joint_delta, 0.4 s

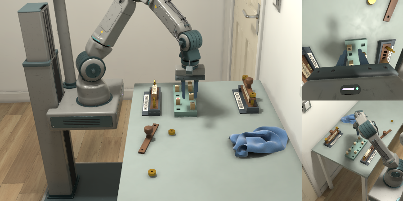R joints -21 31 -61 107 31 61 -143, 478 -198 868, -1 1 -100, -100 -1 1, 34. Torso joints 369. Camera 405 -1619 1594, -5 88 -47, 100 3 -4

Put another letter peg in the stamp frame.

R525525517486526492488500
